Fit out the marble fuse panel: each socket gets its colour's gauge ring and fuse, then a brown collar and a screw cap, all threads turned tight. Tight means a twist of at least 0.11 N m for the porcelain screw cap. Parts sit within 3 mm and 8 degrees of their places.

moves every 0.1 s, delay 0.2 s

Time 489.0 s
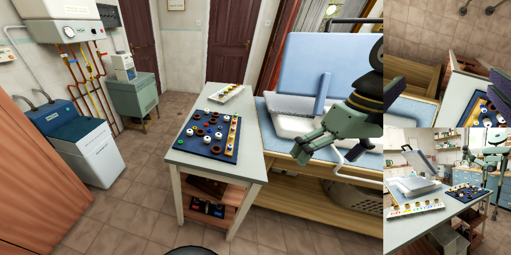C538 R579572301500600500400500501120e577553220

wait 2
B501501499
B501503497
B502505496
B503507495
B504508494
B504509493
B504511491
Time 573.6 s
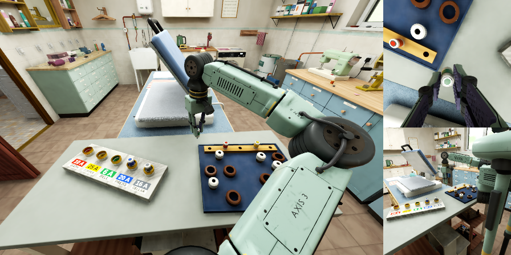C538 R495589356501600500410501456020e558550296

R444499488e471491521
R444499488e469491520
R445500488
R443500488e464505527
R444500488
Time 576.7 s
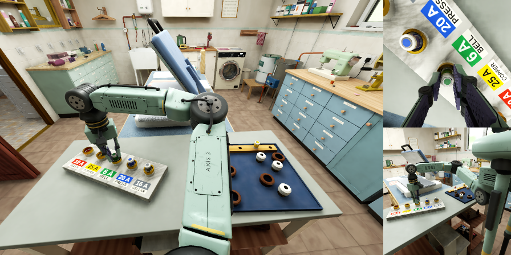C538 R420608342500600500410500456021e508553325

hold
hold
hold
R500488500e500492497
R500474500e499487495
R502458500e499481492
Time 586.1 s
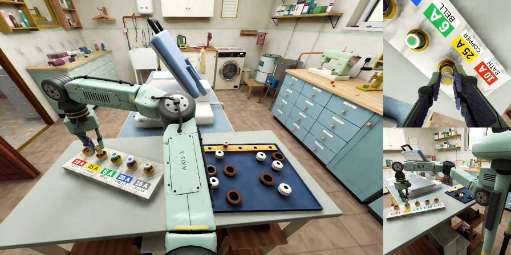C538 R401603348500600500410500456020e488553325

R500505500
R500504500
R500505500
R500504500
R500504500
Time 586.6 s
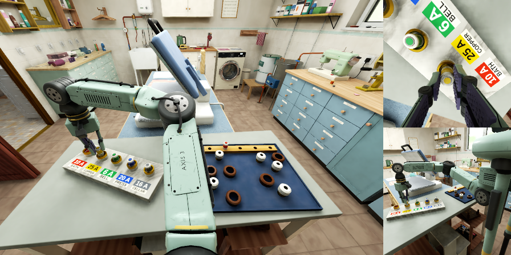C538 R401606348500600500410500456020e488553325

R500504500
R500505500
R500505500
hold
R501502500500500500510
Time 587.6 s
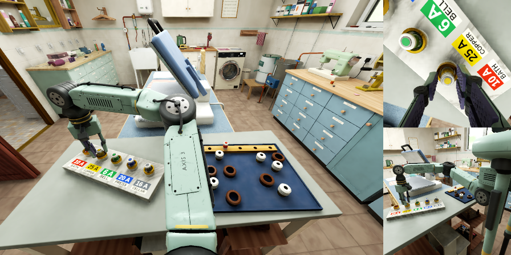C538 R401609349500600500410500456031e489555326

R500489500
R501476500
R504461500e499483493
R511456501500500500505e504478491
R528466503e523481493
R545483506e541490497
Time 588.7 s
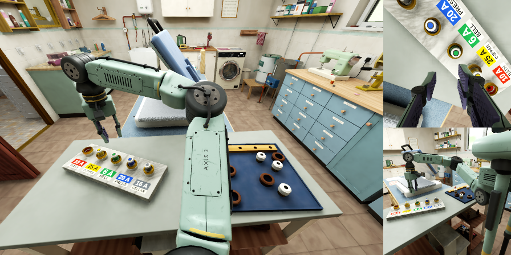C538 R427590351500600500410500456036e513545320

R555501507499499500500e545504486
R556500506e544505484
R557500506e542506482
R557500506e539506480
R556501507e537507479
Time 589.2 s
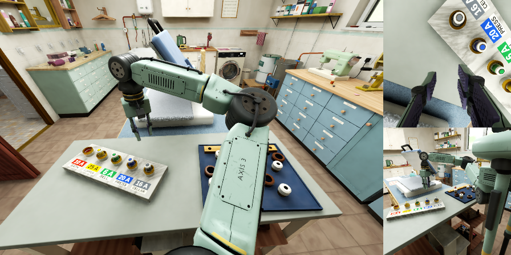C538 R459590354499600500411500454036e537548312

R556500507e535507478
R555500506e531507479
R555500506e529508478
R556500506500499499500e527508478
R555501506e524508478
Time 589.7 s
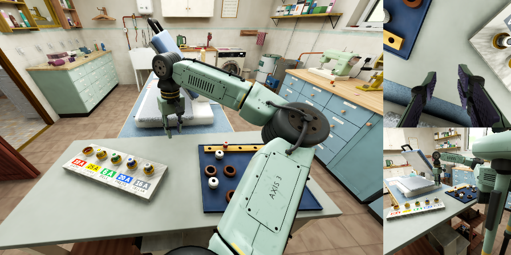C538 R489590357499600500411500454036e556552299

R555501507e522507478
R555502506e520508479
R555504506e519509480
R553510506e517510481
R552516506500499500500e514500478
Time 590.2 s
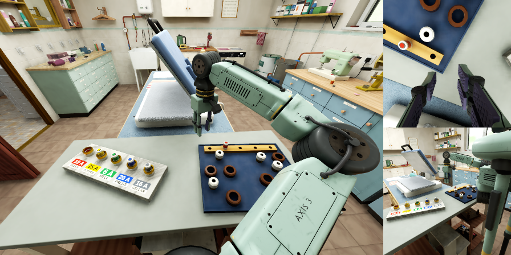C538 R515591359500600500411500453036e567556288

R542524505e512501480
R530529503e510509488
R517529502500500499500e508514494
R506522501e504510498
R500511500
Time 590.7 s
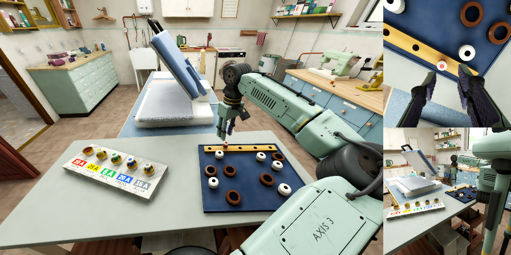C538 R537603361499600500412499453036e573560280

hold
hold
hold
R500500500
R500504500
R500510500
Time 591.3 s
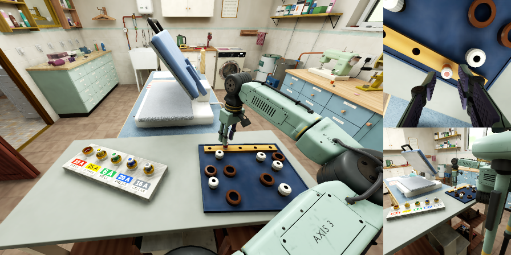C538 R537606361500600500412500453036e574561280

R500514500
R500514500
R500511500500500500482
R500507500
R500503500
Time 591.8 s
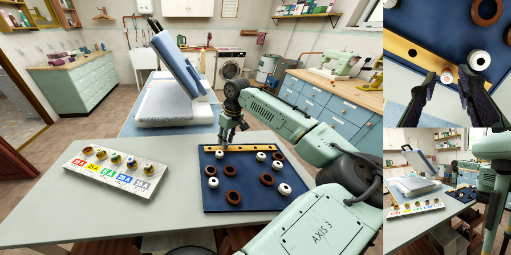C538 R537612361500600500412500453034e574565280

hold
hold
hold
hold
R500488500
R499475500e496486501
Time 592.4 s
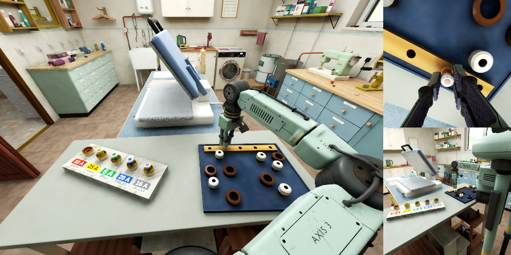C538 R537613361500600500412500453020e575565280

R496461500e493478502
R491453499e490475504
R476458499e486477510
R460468498e484481514
R449481497e482485518
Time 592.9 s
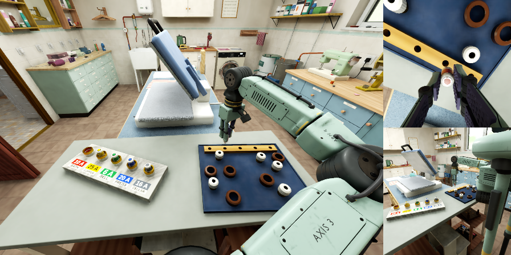C538 R533594361500600500412500453020e570556282

R446489497e481487519
R446495497e481490520
R444497497e479491522
R443499496e477493523
R444500497e475493522
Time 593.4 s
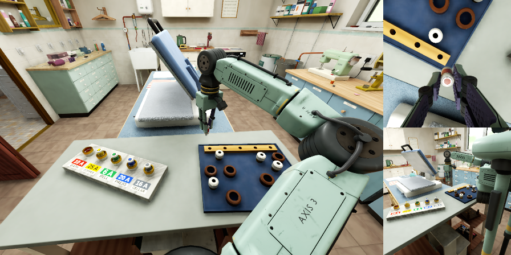C538 R508588360500600500412500453020e560549292

R445500497e472493523
R444500497e470493523
R444500496e468494523
R444500497e466503526
R444500497e464509528
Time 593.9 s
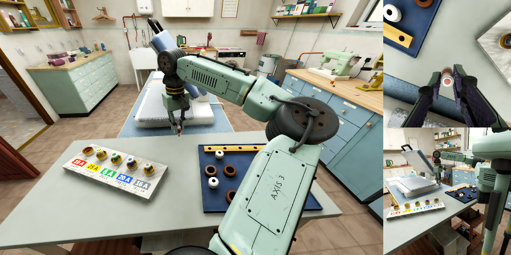C538 R478588359501600500412500453020e545545305

R443501497
R443500496
R445500496e457497516
R446500497e456496513
R444500497e453497511
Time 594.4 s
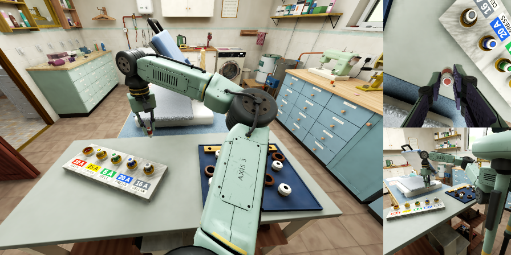C538 R449588357501600500412500453020e524547318

R443500497e452499509
R444500496e450501507
R445500497e449502504
R444500497e447503501
R444500497e445504498
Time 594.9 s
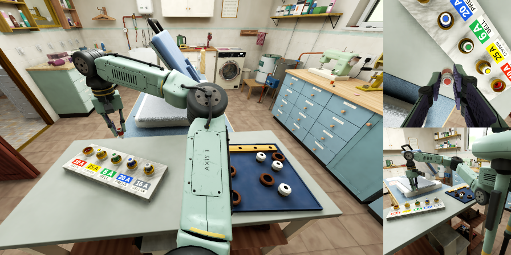C538 R419588356500600499412500453020e498546323

R444501496e444506494
R446505497e445508491
R449511497e448511489
R465525498e468515495
R482536500e489518503
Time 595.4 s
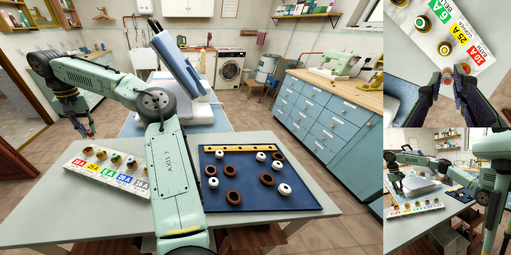C538 R390589355500600499412500453020e468550320

R495533502e503514507
R499524501
R500512500
R501504500
hold
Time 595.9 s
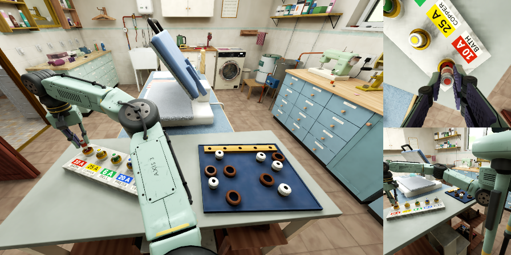C538 R383604355500600500412500453020e465557321

hold
hold
R500502501
R501504501
R501505501
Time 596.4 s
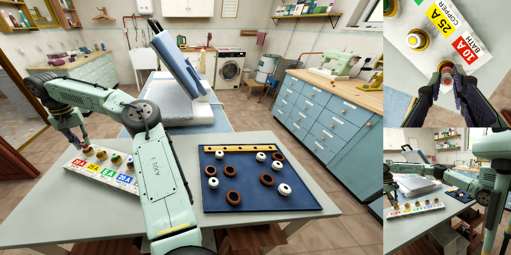C538 R383604355500600500412500453020e466557322

R500506500
R500506500
R500506500
R500506500
R500505499
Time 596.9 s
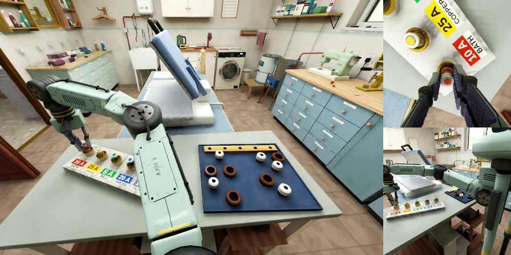C538 R383607355500600500412500453020e466558322

R500504500
R500502500500500500510
hold
hold
hold
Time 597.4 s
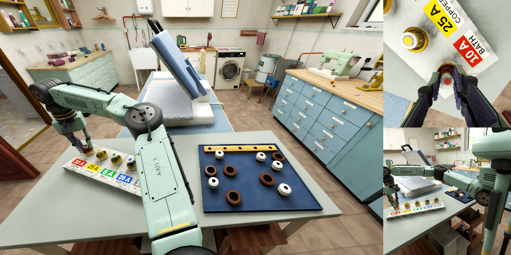C538 R383609355500600500412500453027e467559323

hold
hold
R500488500
R500475500
R504460499e498480492
R511456498500500500535e505477493
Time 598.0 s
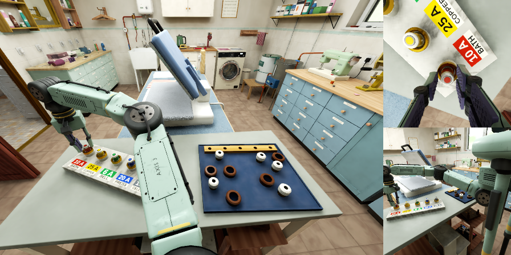C538 R383604355500600500412500453030e466557322

R529466496e528479501
R546482493e551485508
R556495492e562489509
R557499491e562492506
R555500491e559494502
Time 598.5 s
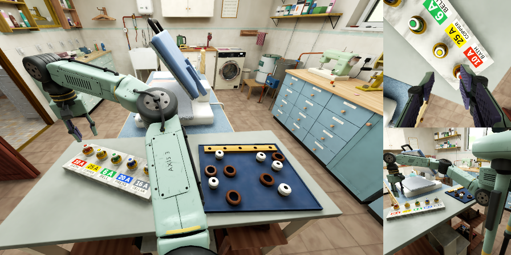C538 R400590352500600501412500453051e484547322

R555501491e557496498
R556501491e556498494
R557501491e555499491
R557501490e554500488
R557501490e553501484
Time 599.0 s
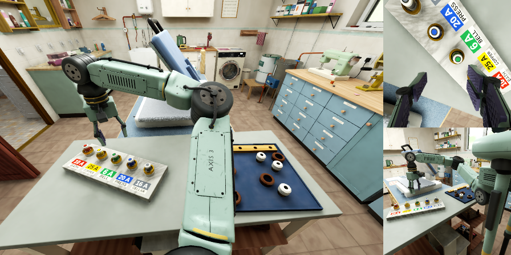C538 R432590346500600501412500453065e514545320

R556501491e551504482
R556501491e550506479
R557500491e549507476
R558500490e548508473
R558501490e546510471
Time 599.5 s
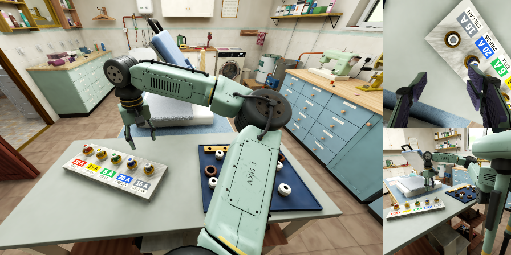C538 R458590341500600501412500453065e541547309

R557501491e543512469
R557502491e541514467
R557502491e538515465
R556505491e535515463
R555508491e531504455
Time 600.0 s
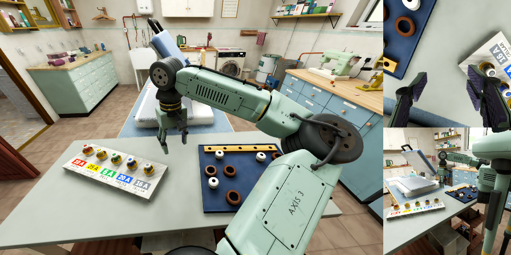C538 R491590335500600500412500453065e563553291

R554515491e529505453
R550521492e525511458
R537530494e518508465
R525536496e512506474
R512532498e507508487
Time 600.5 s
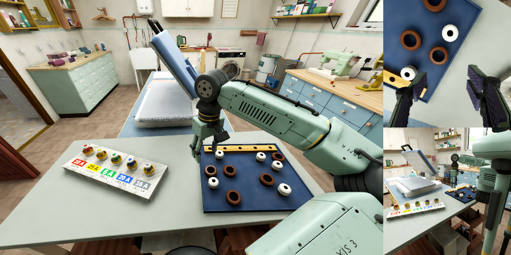C538 R513600331499600500412500453065e577558269

R504523500e504509497
R500513500
hold
hold
hold
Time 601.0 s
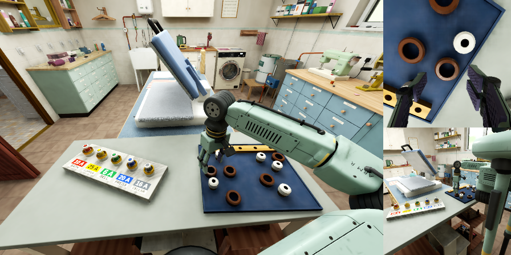C538 R516610330500600500412500453066e579562266

R500506501
R500513500
R500518500
R500518500
R500515500
R500512500500500500480
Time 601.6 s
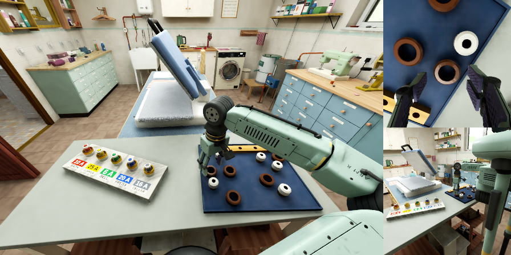C538 R517616330500600500412500453065e580565266

R500508500
R500504500
hold
hold
R500500500
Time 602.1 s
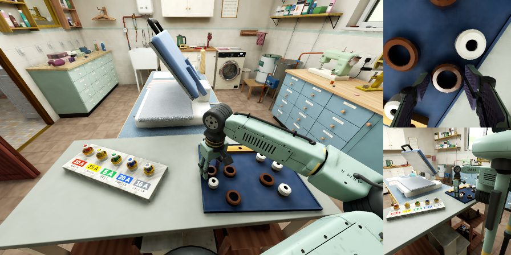C538 R517620330500600500412500453050e580567267

hold
hold
hold
R500489500e498491499
R498476500e497485499
R492461499e493478503
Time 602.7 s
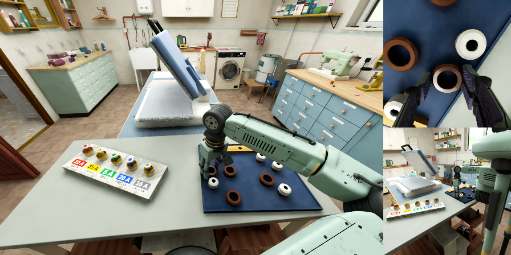C538 R516619330500600500412500453049e580566266

R485453499e490475508
R474453499e485473516
R463461498e481472522
R454473498e477473527
R449482498e475477530
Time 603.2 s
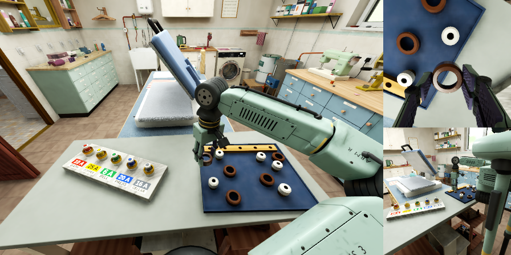C538 R506597330500600500412500453049e574552272

R446490498e474491538
R444496497e471499543
R444499497e468498541
R445500497e465504543
R445503497
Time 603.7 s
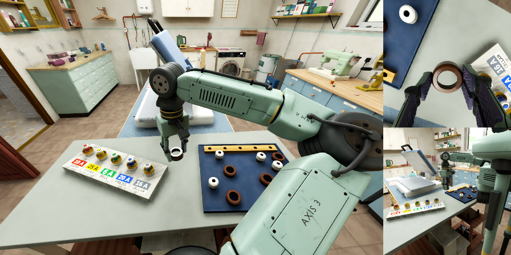C538 R478592329501600500412501453049e559546292

R448510497
R465522498e475515527
R483532499e490528521
R494533500
R499524500
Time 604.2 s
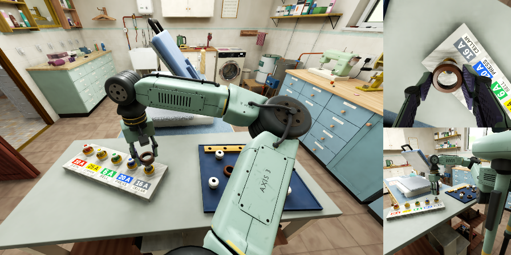C538 R456600328501600500412500453049e544552310

R500512500
hold
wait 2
R500501499
R501503500
R501505500
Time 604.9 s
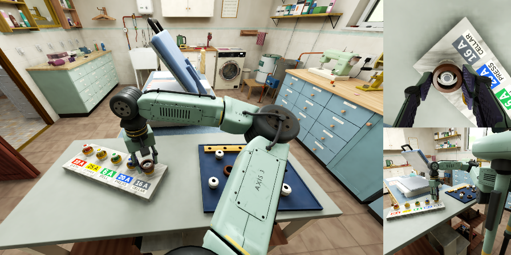C538 R456606328500600500412500453049e544556311

R501505500
R500505500
R500505500
R500506500
R500506500
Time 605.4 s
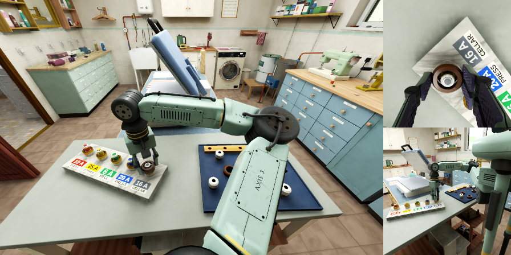C538 R456609328500600500412500453049e545557311

R500505500
R500505500
R500505500
hold
R500501500500500500510
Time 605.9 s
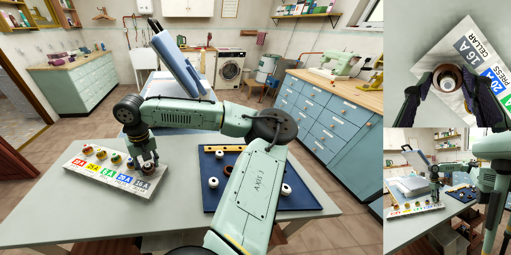C538 R456612328500600500412500453049e545559312

hold
hold
hold
hold
hold
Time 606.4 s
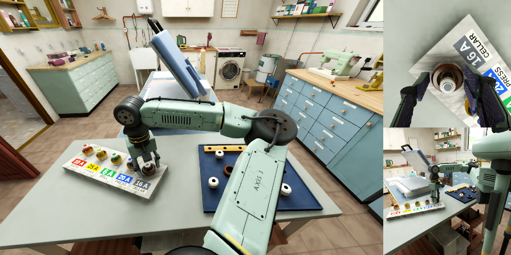C538 R456613328500600500412500453059e545559312

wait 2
R500489500
R501476500
R509466500e505483490
R520462501500500500506
R536471502
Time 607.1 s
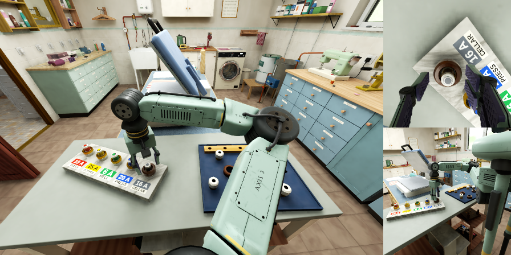C538 R458604328500600500412500453059e545555310

R548486502
R555495502
R556499502e539511464
R556500502e536500456
R557500502e532499455
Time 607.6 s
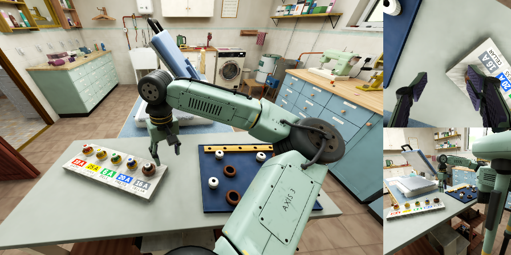C538 R481596329499600500412500453065e562558295

R556500502e527497454
R555501503e523497454
R556501503e519499457
R555501502e515495457
R555506502e513500461
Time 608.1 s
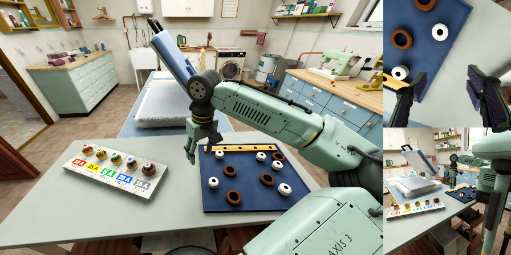C538 R511596330499600500412500453065e576557271

R552511502e512510468
R542521502e510513475
R530528502e505503479
R515527501e503501487
R505521500e502503495
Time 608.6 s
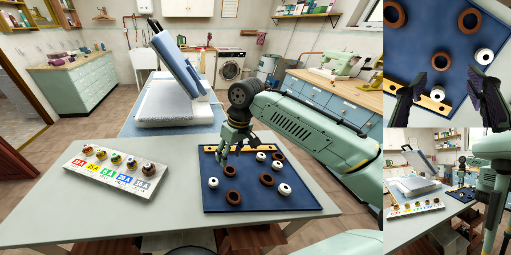C538 R534604330499600500412499453065e581560254

R499511500
hold
hold
R500500500
R500501500
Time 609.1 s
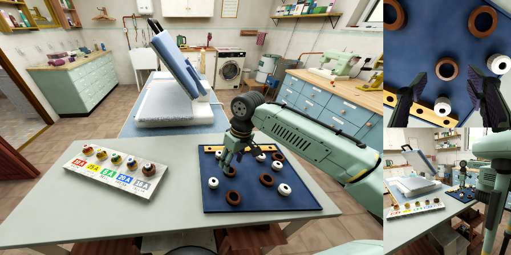C538 R536610330500600500412500453065e582561253

R500507500
R500513500
R500518500
R500519500
R500516500
R500511500500500500481e501503499
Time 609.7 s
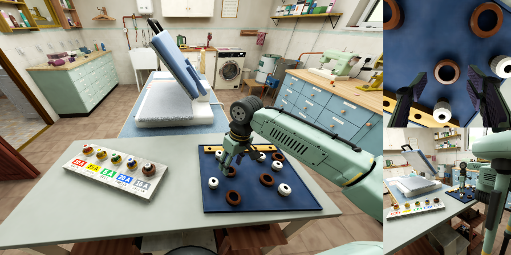C538 R536617330500600500412500453065e583565253

R500507500e500500499
R501504500
hold
R500501500
hold
